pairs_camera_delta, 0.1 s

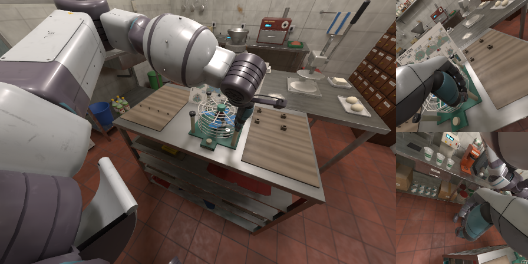R 638 196 104, 0 71 71, -76 45 -46, 36, tips 21 30 153, 30 86 155, 6 86 155. L 167 -31 533, -2 71 71, -43 63 -65, 20, tips 22 -37 153, 30 -78 154, 6 -77 155. Base. Head 45 45. Camera 497, 0 -71 -70

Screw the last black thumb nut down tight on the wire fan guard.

R: position x=+0 y=+0 z=+0 rotation rx=+0.0 ry=+0.0 rz=+0.0 grip=+1 thumb thumb_x=-1 thumb_y=+0 thumb_z=+0 index index_x=+0 index_y=+0 index_z=+0 middle middle_x=+0 middle_y=+0 middle_z=+0 | L: position x=-1 y=+0 z=+0 rotation rx=-0.4 ry=+16.4 rz=+15.1 grip=-15 thumb thumb_x=+0 thumb_y=-16 thumb_z=-4 index index_x=+0 index_y=+9 index_z=-3 middle middle_x=+0 middle_y=+6 middle_z=-2 | base forward=+0 left=+0 turn_left=+0.0 | head pan=-0.1 tilt=+0.0
